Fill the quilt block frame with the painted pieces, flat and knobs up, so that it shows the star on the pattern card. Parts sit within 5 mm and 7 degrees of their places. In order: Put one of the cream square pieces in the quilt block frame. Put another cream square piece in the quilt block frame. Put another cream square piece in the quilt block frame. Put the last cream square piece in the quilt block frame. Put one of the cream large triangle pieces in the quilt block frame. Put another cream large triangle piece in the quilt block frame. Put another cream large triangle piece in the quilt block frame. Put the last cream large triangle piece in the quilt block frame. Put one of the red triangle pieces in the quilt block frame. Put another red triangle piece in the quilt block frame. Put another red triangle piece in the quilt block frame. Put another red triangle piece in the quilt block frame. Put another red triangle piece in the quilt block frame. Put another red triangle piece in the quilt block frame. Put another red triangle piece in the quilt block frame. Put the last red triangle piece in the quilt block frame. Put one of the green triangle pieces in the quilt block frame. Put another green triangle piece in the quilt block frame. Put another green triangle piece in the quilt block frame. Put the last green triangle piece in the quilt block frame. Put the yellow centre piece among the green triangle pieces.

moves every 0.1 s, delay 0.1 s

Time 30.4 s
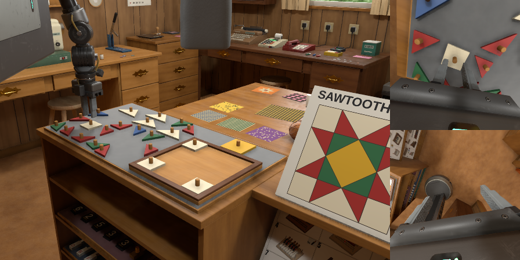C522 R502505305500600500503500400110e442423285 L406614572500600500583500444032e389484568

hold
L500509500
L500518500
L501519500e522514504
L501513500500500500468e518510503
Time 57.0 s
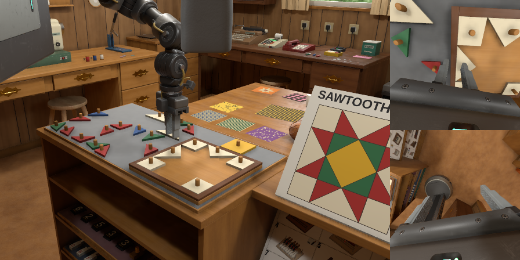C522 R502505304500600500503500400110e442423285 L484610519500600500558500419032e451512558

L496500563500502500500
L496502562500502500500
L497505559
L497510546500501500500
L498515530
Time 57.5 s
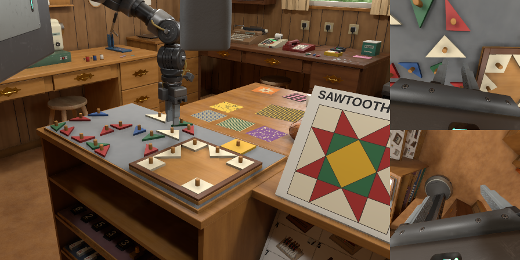C522 R502505304500600500503500400110e442423285 L483611548500600500556500417032e437506565

L500512514501501500500
L500506505
hold
hold
hold
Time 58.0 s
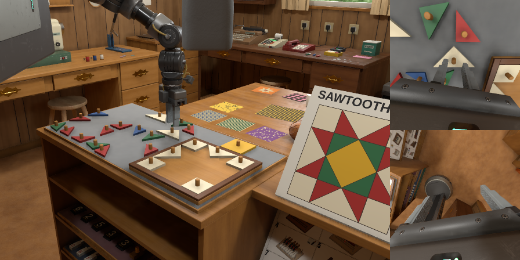C522 R502505305500600500503500400110e442423285 L482615553500600500555501417032e436508565

hold
L499509500
L498517500
L497519500
L498513500500500500468
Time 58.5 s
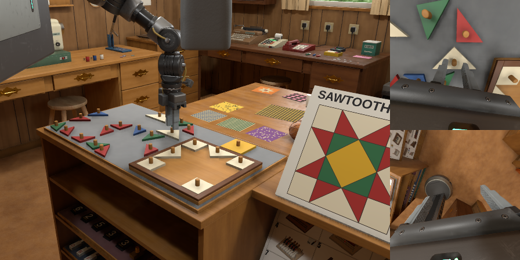C522 R502505305500600500503500400110e442423285 L482619553499600500555501417032e437509565

L500507500
L500504499
hold
hold
hold
hold
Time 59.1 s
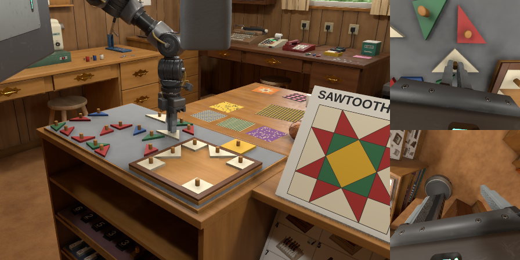C522 R502505305500600500503500400110e442423285 L482621553500600500555501417010e437511564

hold
L500486500e498490503
L500472497
L501462483
L502465466
L503475451
L504487444
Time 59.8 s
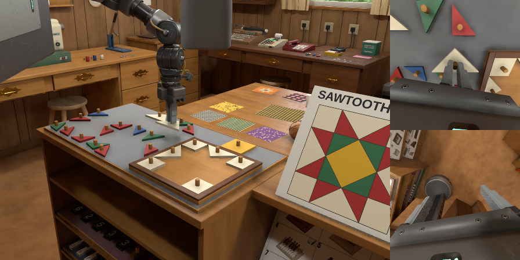C522 R502505305500600500503500400110e442423286 L482610548500600501555500417010e436505566

L504496439
L504500440
L503501440e536512482
L503500439
L504500439
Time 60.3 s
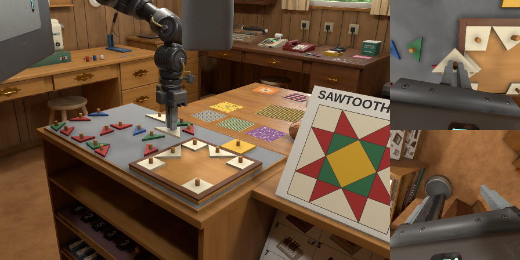C522 R502505305500600500503500400110e442423285 L484607517500600501555501417010e452511558

L504500439499501500500
L504500439e548507464
L504500440e553497458
L504501442e552496454
L503504444e547498450
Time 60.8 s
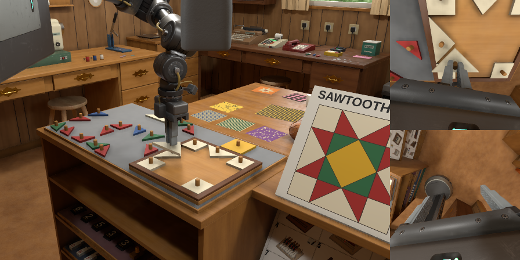C522 R502505305500600500503500400110e442423285 L485607491500600500555500416010e470514544

L502509456e534503458
L501511471
L500509486
hold
hold
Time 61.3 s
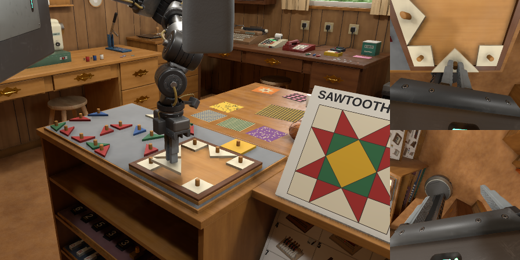C522 R503505304500600500503500400110e442423285 L486610472500600500555500416010e484516528

hold
hold
L500508500
L500516500
L500520501
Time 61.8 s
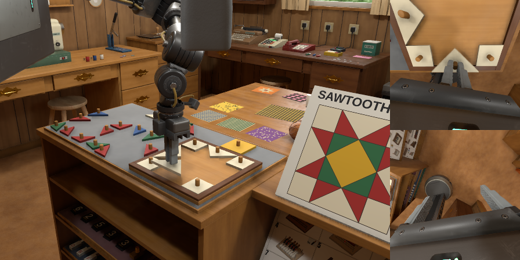C522 R502505304500600500503500400110e442423285 L486612472500600500555500416010e484518527

L500516501
L499511500
L498506498
L499503498
L500501499501500500514
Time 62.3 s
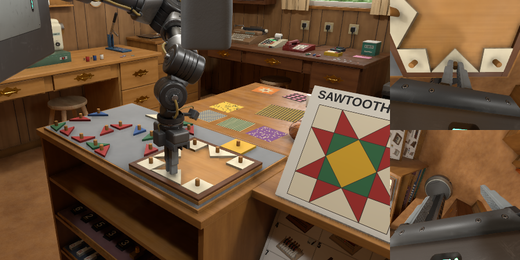C522 R502505305500600500503500400110e442423285 L486618472500600500555500416010e483521527

L500501500500500500512
hold
hold
hold
hold
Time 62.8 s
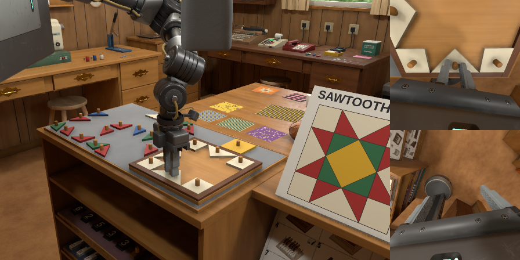C522 R502505305500600500503500400110e442423285 L486619472500600500555500416022e483522526

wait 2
L500486500
L499474503
L498473515500501500500
L494484531501503500509
L493493546500505500500
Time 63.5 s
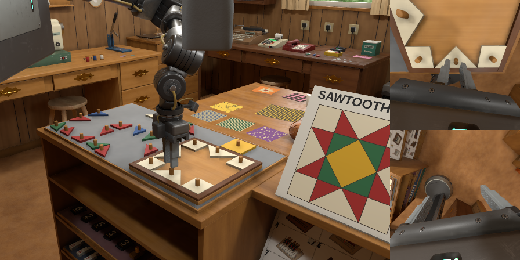C522 R502505304500600500503500400110e442423285 L486612474500600500554500416022e483517529

L491497555500506500500e464485545
L491500559500505500500
L490500558500505500500
L490500558500505500500
L491499558500506500500
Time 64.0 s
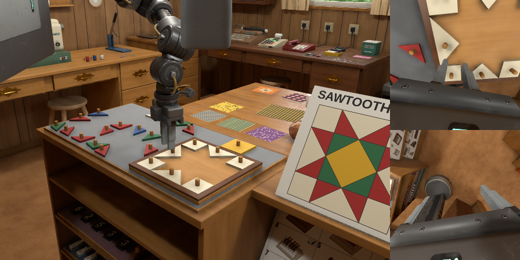C522 R502505305500600500503500400110e442423285 L482610498500600500547500412031e466510549

L491500558500506500500
L491500558500506500500
L491500558500505500500e460486520
L491500558500505500500e464486516
L491500558500505500500
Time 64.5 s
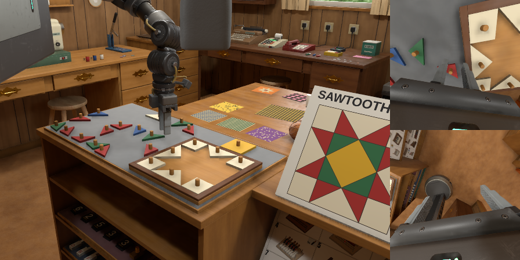C522 R502505305500600500503500400110e442423285 L478610526500600500539500408031e444504563

L490500557501506500500
L491499559501506499500
L491499558500506500500
L491500558500505500500
L491500558500505500500
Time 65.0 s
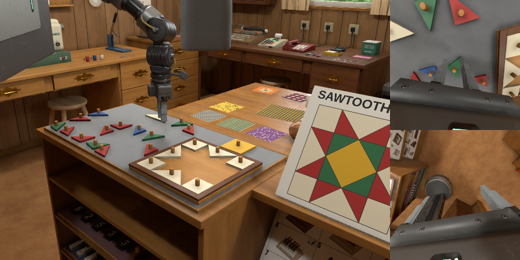C522 R502505305500600500503500400110e442423285 L473610554500600500530500405031e429500568

L490500558501505500500
L491500558501506500500
L491502557500506500500
L491505555500506500500
L493510543500505500500
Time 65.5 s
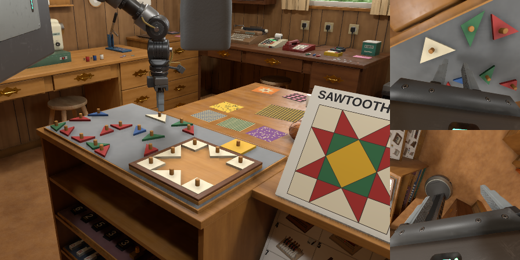C522 R502505305500600500503500400110e442423285 L469610582500600500521500402031e425499569

L496515528501504499500
L498512514
hold
hold
hold
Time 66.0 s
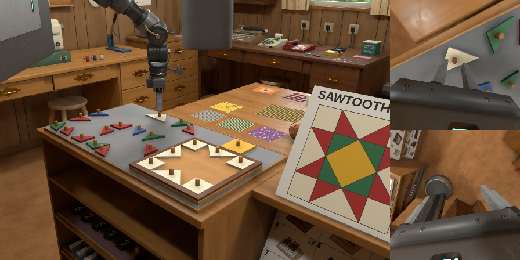C522 R502505305500600500503500400110e442423285 L467615595500600500515500401031e429503568

hold
L500510500
L500518500e514508497
L500519499e513508496
L501512500500500500468e509506497
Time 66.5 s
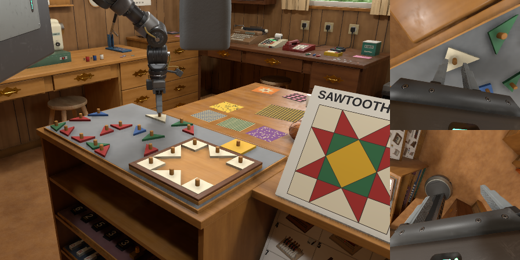C522 R502505305500600500503500400110e442423285 L467618595500600500516500401031e431505567

L500507500e503506498
L500504500
hold
hold
hold
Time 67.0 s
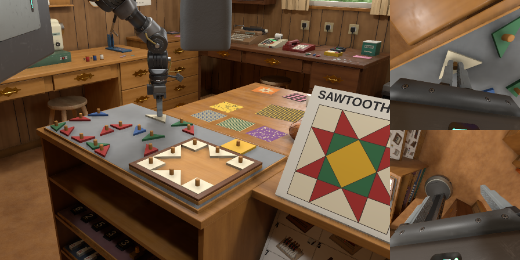C522 R502505304500600500503500400110e442423285 L467621595500600500516500401010e433507566

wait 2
L500487499500499500500
L501472496500497500500
L507462484500491500500
L513464468500485500500
L520475453500481500500
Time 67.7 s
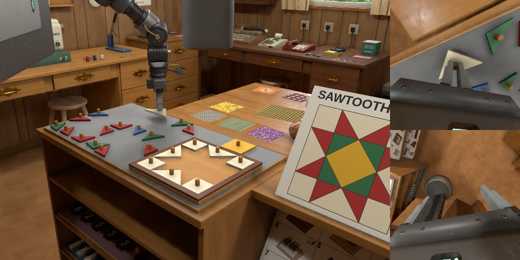C522 R502505305500600500503500400110e442423286 L468613593500600500520500402010e428501568

L524487446500480501500
L526496442499480501500
L527500442499480500500
L525501442499480500500
L525500441500480500500e529503492
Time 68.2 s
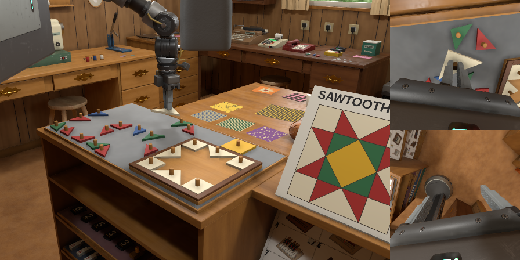C522 R502505305500600500503500400110e442423285 L479606568500600500550500414010e430499568

L524499442500480500500
L525499442500480500500
L525500443499480500500
L525501442499479500500
L526500442500479500500
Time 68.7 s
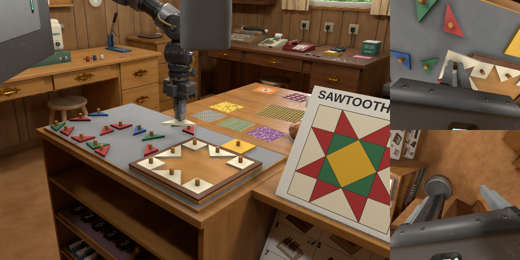C522 R502505304500600500503500400110e442424286 L490607540500600500576500435010e445502563

L525500442500480500500
L524500443500480501500
L525500442500480500500e543508468
L525500442500480500500
L526499442500480500500
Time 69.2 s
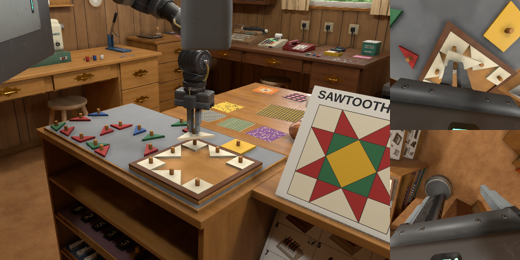C522 R502505305500600500503500400110e442424286 L502607513500600500593500464010e465508550

L525500442500480500500
L525500443500480500500
L524502445500480500500
L522504448500480500500
L517509460500483499500
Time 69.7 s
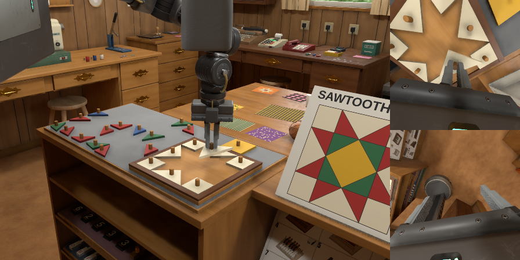C522 R502505305500600500503500400110e442423285 L514607485499600500600501496010e483513530

L511512473500486499500
L505509488
L502504496
L500500500
hold
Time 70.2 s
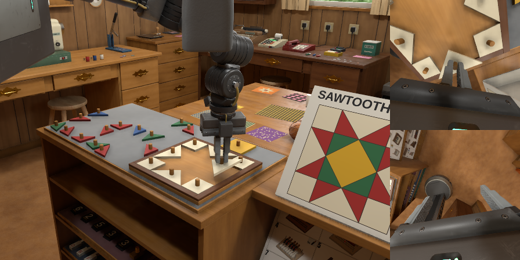C522 R502505304500600500503500400110e442423285 L519611473500600500599500515010e489517519

L500500500500499500500
L500500500
hold
hold
L500508501
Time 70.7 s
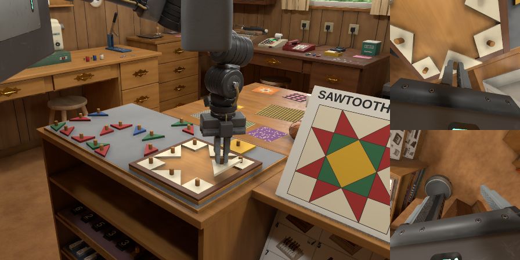C522 R502505304500600500503500400110e442423285 L519611473500600500599500516010e489518519

L500516501500501500500e500506496
L500519500
L501515500
L501510499
L501506499
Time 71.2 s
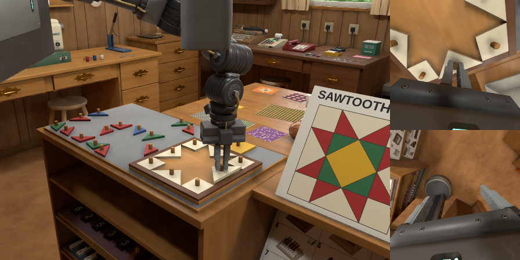C522 R502505304500600500503500400110e442423285 L520617473500600500599500515010e489520517

hold
L500502500500500500514
L500501500500500500513
hold
hold
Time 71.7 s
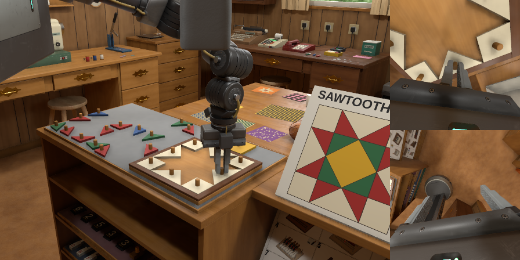C522 R502505305500600500503500400110e442423285 L520618473500600500599500515017e489521517

hold
hold
L500486500
L498475502
L490474511500501500500
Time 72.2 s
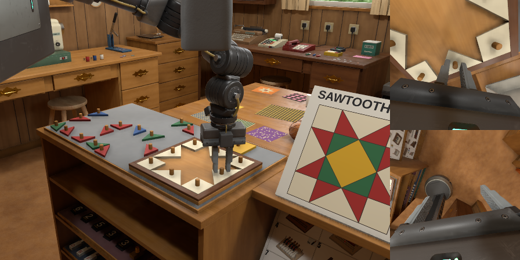C522 R502505305500600500503500400110e442423285 L520616473500600500599500515023e489521517

L478484524500502500509
L468492536500503500500
L462497542499504500500
L458500546500505501500
L458500547500504501500e462491545
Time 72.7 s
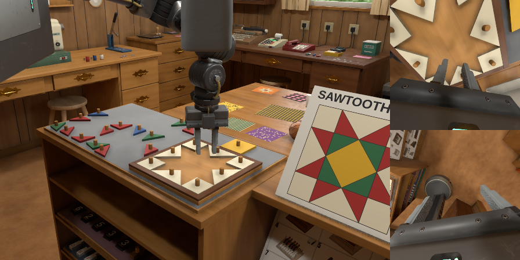C522 R502505305500600500503500400110e442423285 L507610487501600500599499511032e481516532

L459500545500504501500
L459500544500504500500
L458500545500504500500
L458500546500504500500
L460500546500504500500
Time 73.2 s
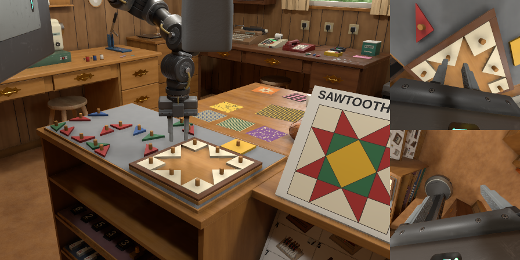C522 R502505304500600500503500400110e442423285 L488610509500600500600500504032e461512552

L459500546500504501500
L459500545500504500500
L458500545500504500500
L459500544500504500500
L459499545500504500500
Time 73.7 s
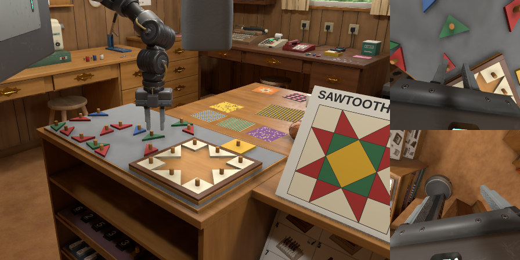C522 R502505305500600500503500400110e442423285 L468610531500600500600500497032e435506566

L459500545500504500500
L459500546500504500500
L459500546500505500500
L459500546500504500500
L459501545500504500500
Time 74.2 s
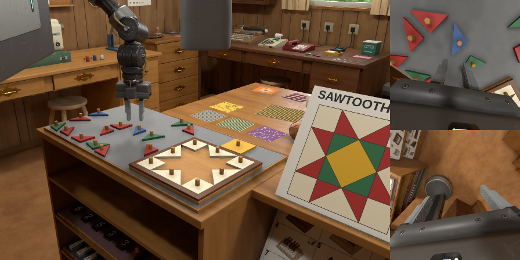C522 R502505305500600500503500400110e442423285 L449610552500600500599500490032e412496570

Re500500500 L460504543500504500500e471486499
L469510534500504500500
L480515522500503500500
L491512511
L497506504
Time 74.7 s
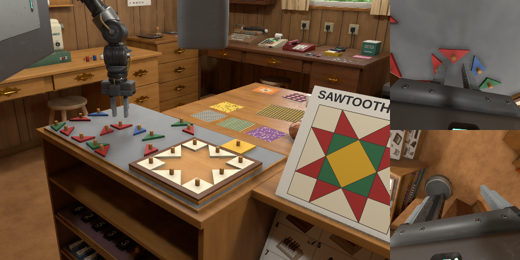C522 R502505305500600500503500400110e442423285 L434614569500600500599500484032e402491570

hold
hold
hold
hold
L500509500
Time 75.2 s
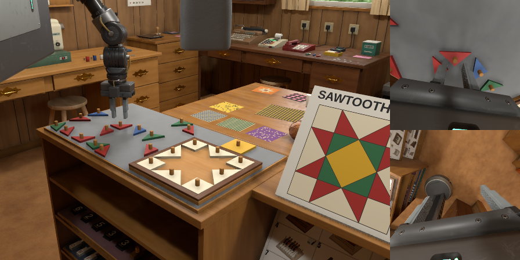C522 R502505304500600500503500400110e442423285 L433615569500600500599500484032e402491570

L500517500
L500519500
L501513500500500500468
L500507500
L500504500
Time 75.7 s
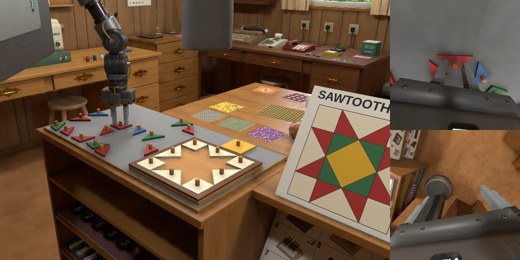C522 R502505305500600500503500400110e442423285 L434621569499600500599501484025e407495571

hold
hold
hold
hold
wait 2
L500486499
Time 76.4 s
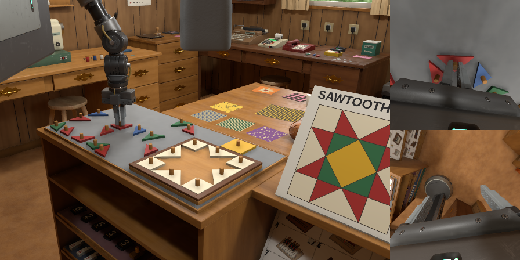C522 R502505304500600500503500400110e442423285 L433621569500600500599500484010e407495571

L503472498
L514463490
L525465479
L537475469
L544487465
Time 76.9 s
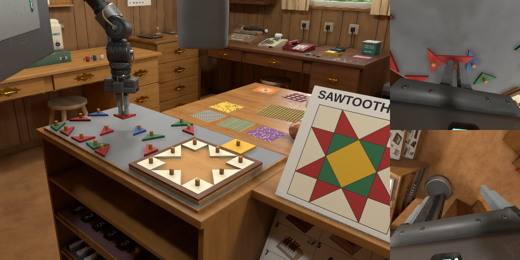C522 R502505305500600500503500400110e442423285 L439608564500600500599500484010e402490570

L548496462
L548499462
L547500462
L547500461
L546500462e552516490
